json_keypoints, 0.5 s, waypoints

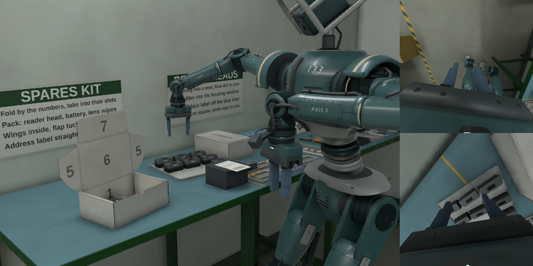R 264 -692 928, 0 0 -100, -99 17 0, 70. L 342 223 980, 0 -1 -100, 0 -100 1, 36. Base. Camera 898 1052 1346, -38 -90 -22, -92 39 -2
{"right": {"points": [263.4, -692.5, 1048.2, 308.5, -699.9, 928.4, 219.4, -684.6, 928.0]}, "left": {"points": [341.7, 224.0, 1100.3, 341.9, 195.2, 980.5, 341.7, 251.5, 980.1]}, "base": [0.0, 0.0, 0.000]}

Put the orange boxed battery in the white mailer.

{"right": {"points": [261.9, -692.5, 1048.4, 307.3, -700.0, 928.7, 218.2, -684.8, 928.1]}, "left": {"points": [340.4, 222.7, 1101.1, 340.9, 193.9, 981.3, 340.7, 250.3, 981.0]}, "base": [-93.7, -36.9, -0.054]}
